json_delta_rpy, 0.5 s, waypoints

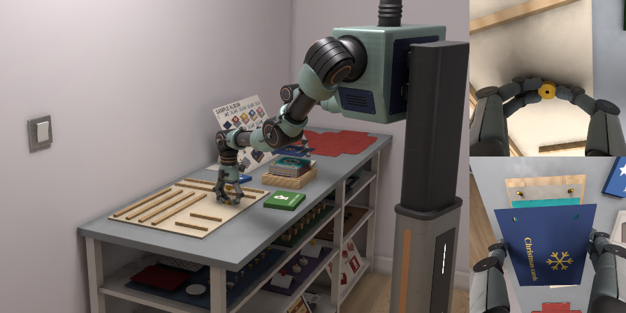R 650 -275 122, 0 -1 -100, 94 33 0, 123, tips 0 -72 146, 12 68 147, -12 68 148. L 591 116 13, 0 0 -100, -100 -3 0, 17, tips 0 18 129, 12 -16 130, -12 -15 131. Base. Camera -908 1490 741, 70 -66 -26, -68 -73 0

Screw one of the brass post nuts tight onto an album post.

{"right": {"position": {"x": -0.5, "y": -0.5, "z": -0.3}, "rotation": {"roll": 0.3, "pitch": 0.2, "yaw": -0.1}, "grip": 0.86, "thumb": {"thumb_x": 0.0, "thumb_y": 21.0, "thumb_z": 5.1}, "index": {"index_x": 0.0, "index_y": -16.2, "index_z": 3.4}, "middle": {"middle_x": 0.0, "middle_y": -18.0, "middle_z": 3.8}}, "left": {"position": {"x": 0.0, "y": 0.0, "z": 16.0}, "rotation": {"roll": 0.0, "pitch": 0.4, "yaw": 0.0}, "grip": 0.02, "thumb": {"thumb_x": 0.0, "thumb_y": -3.9, "thumb_z": -1.5}, "index": {"index_x": 0.0, "index_y": 3.4, "index_z": -1.2}, "middle": {"middle_x": 0.0, "middle_y": 4.2, "middle_z": -2.0}}, "base": {"forward": -0.1, "left": 0.0, "turn_left": 0.0}}
